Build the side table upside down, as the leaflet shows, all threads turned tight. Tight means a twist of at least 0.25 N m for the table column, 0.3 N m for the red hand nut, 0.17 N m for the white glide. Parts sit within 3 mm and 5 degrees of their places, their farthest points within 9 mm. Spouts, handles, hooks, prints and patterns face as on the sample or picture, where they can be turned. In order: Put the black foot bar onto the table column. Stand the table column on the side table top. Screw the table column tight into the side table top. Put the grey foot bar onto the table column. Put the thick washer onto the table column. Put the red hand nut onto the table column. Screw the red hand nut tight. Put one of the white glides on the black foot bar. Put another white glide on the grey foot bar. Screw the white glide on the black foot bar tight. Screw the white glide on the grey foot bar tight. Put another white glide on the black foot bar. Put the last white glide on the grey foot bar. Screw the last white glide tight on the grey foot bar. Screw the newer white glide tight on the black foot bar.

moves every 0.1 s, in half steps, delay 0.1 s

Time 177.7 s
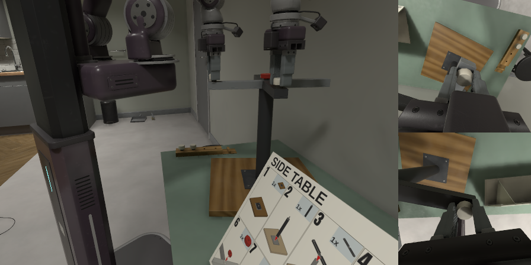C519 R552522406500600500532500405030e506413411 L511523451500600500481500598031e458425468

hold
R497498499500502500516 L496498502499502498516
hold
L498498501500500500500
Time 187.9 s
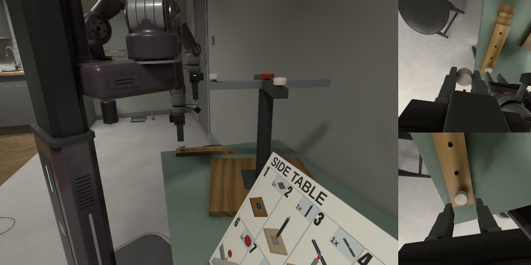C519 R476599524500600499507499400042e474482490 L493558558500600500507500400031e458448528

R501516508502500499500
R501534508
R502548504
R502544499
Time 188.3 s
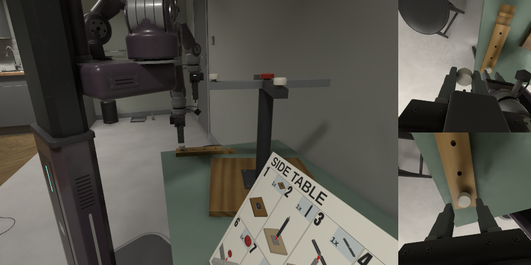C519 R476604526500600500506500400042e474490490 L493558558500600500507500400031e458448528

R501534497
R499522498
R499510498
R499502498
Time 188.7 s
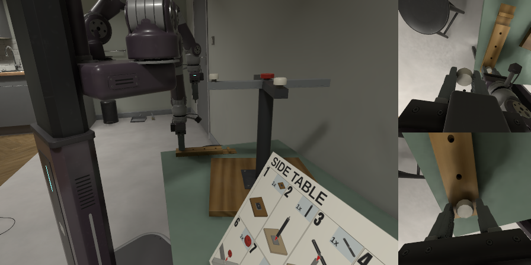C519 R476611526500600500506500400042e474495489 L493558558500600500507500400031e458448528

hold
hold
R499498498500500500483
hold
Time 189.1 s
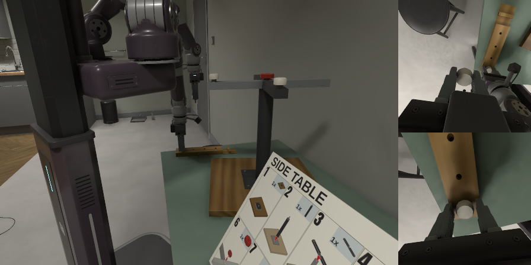C519 R476611526500600500507500400042e474496489 L493558558500600500507500400031e458448528

hold
R501498497
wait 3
R499484498
R499464498
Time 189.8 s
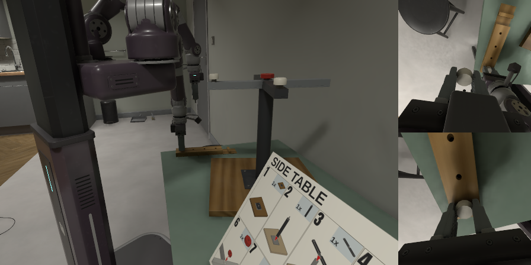C519 R476611526500600500506500400030e474494489 L493558558500600500507500400031e458448528

R500440496
R506422489500496500500
R523404477500486500500
R542398462498476501500
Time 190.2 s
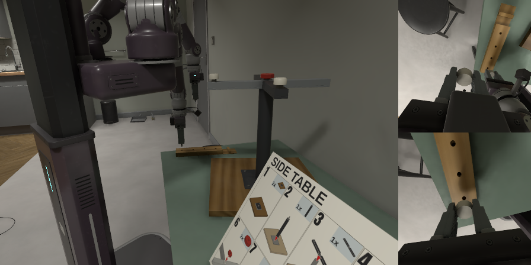C519 R477598525500600501509501400030e475477489 L493558558500600500507500400031e459448528

R559392461498474501500
R568390466498474501500
R572390470497474499500
R572392470497474499500
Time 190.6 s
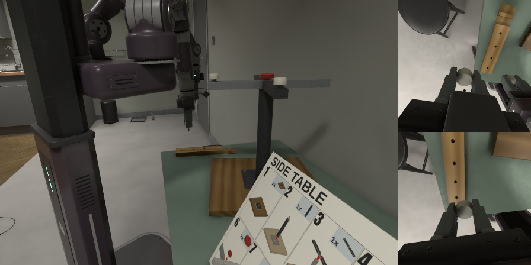C519 R489575517500600501527501404030e484455483 L494558558500600500507500400031e459448528

R575388471498474501500
R575388471498476501500
R575388471497476499500
R575390471499474498500
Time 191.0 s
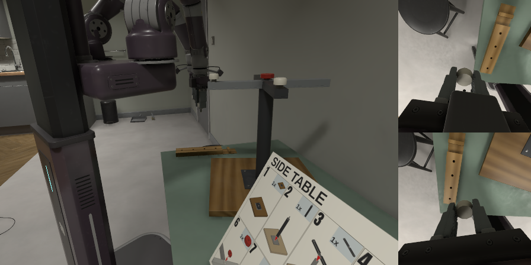C519 R505552511500600501544501410030e492437471 L494558558500600500507500400031e458448528

R575392471499474498500
R571396473498476501500
R561408475498480501500
R553422481497482499500
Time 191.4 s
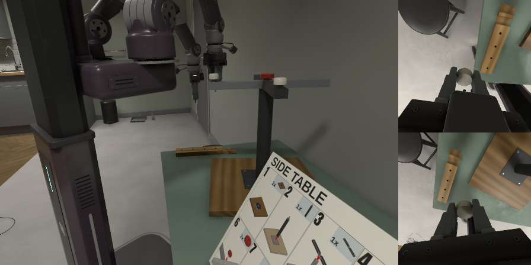C519 R518533506500600501558501419030e495427462 L494558558500600500507500400031e458448528

R539440485499486498500
R528458490500490500500
R516474493
R509484496500498500500
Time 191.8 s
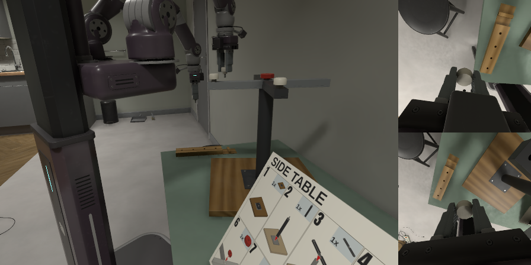C519 R528519503500600501567501425030e497421455 L494558558500600500507500400031e458448528

R504492498
hold
hold
hold
hold
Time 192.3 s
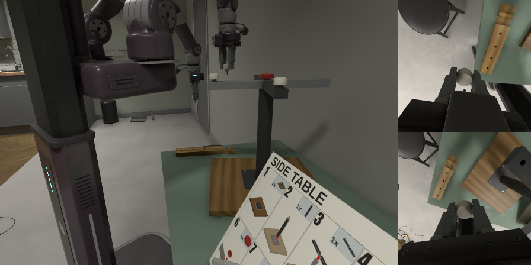C519 R528518503500600501567501426030e497421455 L494558558500600500507500400031e458448528

hold
hold
R497498499
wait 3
R499494498 L499492498
R499480498e502480505 L499480498e503480503
R498464496e502464505 L497464499e503464503
R498458496e502458505 L497456499e503460503
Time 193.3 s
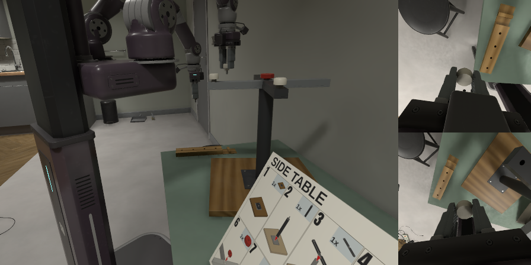C519 R529515503500600501567501426030e497416455 L494555558500600500507500400031e459444528

R497464497e502466504 L499462498e501466502
R497474499e502476504 L499474498e503478501
L499490498
L500496500
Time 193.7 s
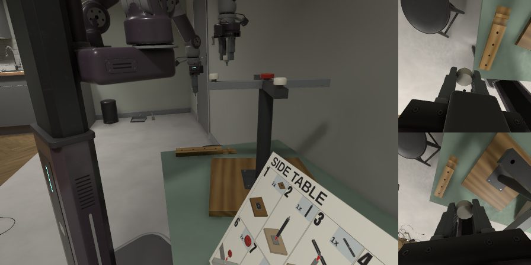C519 R528509503500600501567501426030e497411456 L493549558500600500507500400031e459438529

R499498498
hold
hold
B501497496
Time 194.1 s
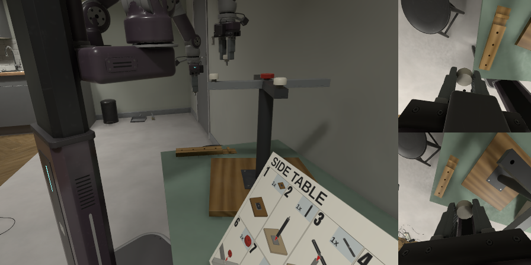C519 R528509503500600501567501426030e497411456 L494548558500600500507500400031e459438529

B502489482
R503498497500498500500 B504478465
B505472455
B505472456
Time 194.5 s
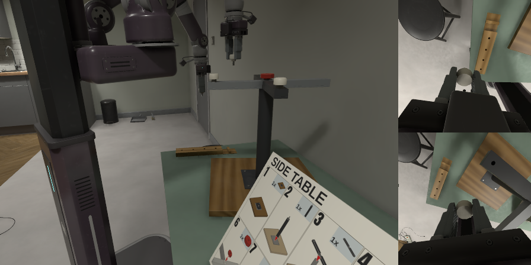C519 R540508489500600500561500421030e505411445 L509548547501600500498500400031e473438521

B503479467
R490496502 B503490485
B509491488
B519483478
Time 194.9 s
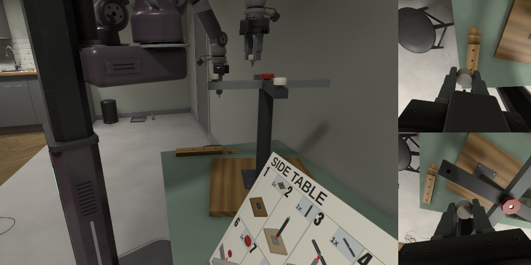C519 R548508477501600501555500417030e511411436 L523548537501600500491500400031e484438514

B529472466
B534466459
B533466460
B526473468
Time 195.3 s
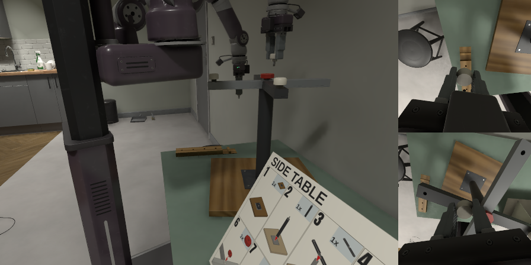C519 R569509464500600501547501412030e525411428 L549549526500600500482500402031e504438508

B515485483
hold
hold
hold
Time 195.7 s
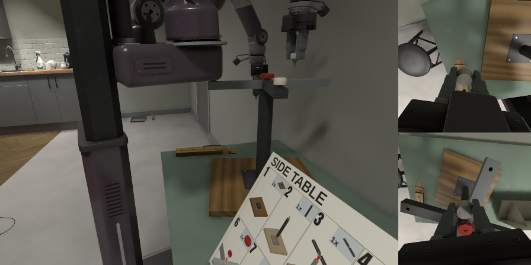C519 R576508457501600501543500410030e533410420 L559548520501600500478500403031e518438502

hold
hold
hold
hold
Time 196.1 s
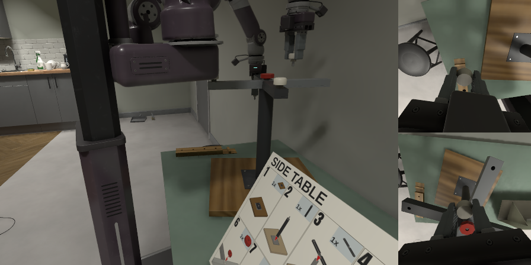C519 R578509456500600501543501410030e534411421 L561549519500600500477500403031e518438502

hold
hold
hold
R511498491500504500500 L500494496500488500500
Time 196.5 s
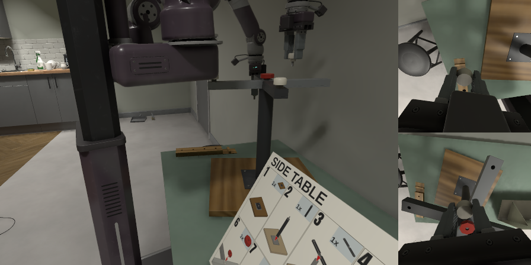C519 R577508457500600500543500410030e534411421 L560548520500600500478500403031e518438502

R524496481500508500500 L499486492500474500500
R542494466500514500500 L494474487501452502500
R556498453500518500500 L493466484499428503500
R558512453500518500500 L496458480498410501500
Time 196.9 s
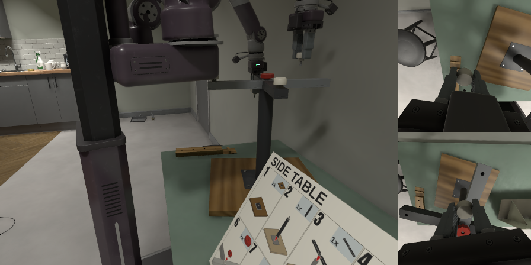C519 R586508450500600501535501406030e539412418 L559544518500600500512500401031e517434500

R547528464499516498500 L494454476498400501500
R526534480 L494452476500398500500
R508534492 L492452477500396500500
R497526497 L492450477497394499500
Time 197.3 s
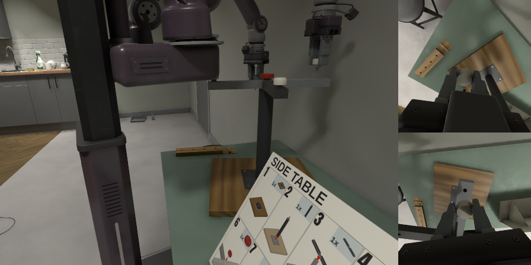C519 R593515445500600500528500404030e544417417 L559534513500600501576501435031e513427496

R497514499 L492450477497394499500
R497504499 L493452475498394501500
L493452475498394501500
L492452473498394501500
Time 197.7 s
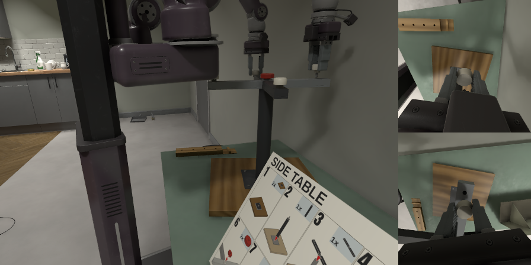C519 R593517445500600500528500404030e545418418 L557524508500600500600500508031e509419492

L492454471500394500500
L490458467500396500500
L488460464498396501500
L488468457498400501500
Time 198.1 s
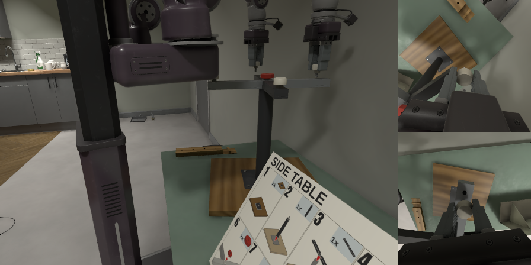C519 R593517445500600500528500404030e545418418 L556515501500600500566500575031e504413487

L489476455498408501500
L490484458500422500500
L490492467500440500500
L493512479498466501500
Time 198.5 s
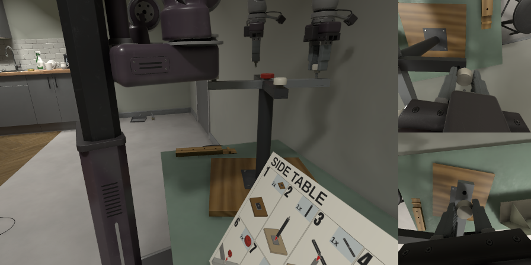C519 R593517445500600500528500404030e545418418 L554512493500600501518499598031e502410484

L496528491498484501500
L497528499
L498516501
hold
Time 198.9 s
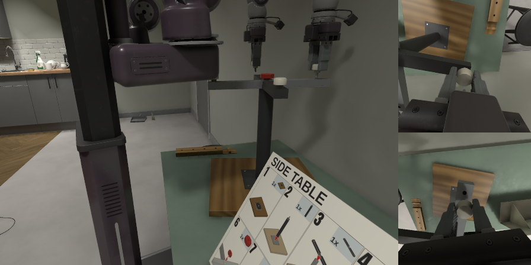C519 R593517445500600500528500404030e545418418 L553517492499600500507500600031e504412483

hold
hold
hold
hold
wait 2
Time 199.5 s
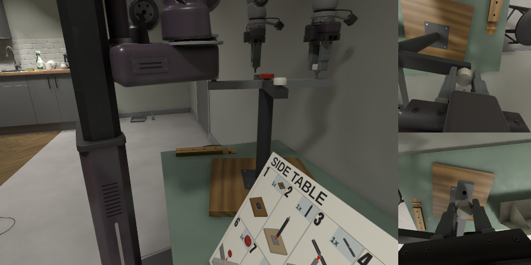C519 R593517445500600500528500404030e545418418 L553517492499600500507500600031e504412483

L498498501
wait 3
R500498500 L499500498
R504498500 L503500497
R509498500 L505498496
R511498500 L507498495
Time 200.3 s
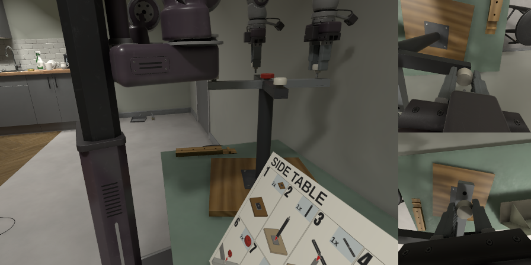C519 R593517445500600500528500404030e546418418 L554517492499600500507500600031e504413483

R512498501 L507498495
R510496502 L505498496
R509496500 L505498496
R506498499 L505500496
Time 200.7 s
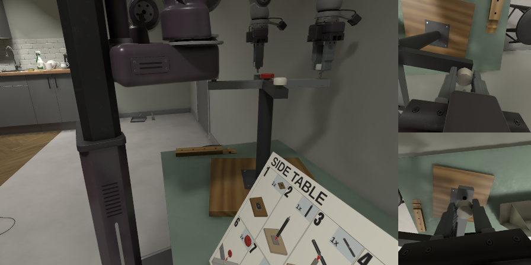C519 R596517446500600500528500404030e547419418 L556517491499600500507500600031e505413482

R504500500 L503504497
R500504500 L500506500
R498506501 L498508501
R497508499 L497510499
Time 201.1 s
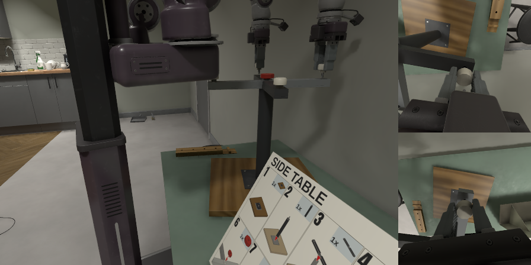C519 R597517445500600500528500404030e548420418 L557518490499600500507500600031e506414482

R497508499 L497510499
R497508499 L497510499
R498508501 L498510501
R498508501 L498510501
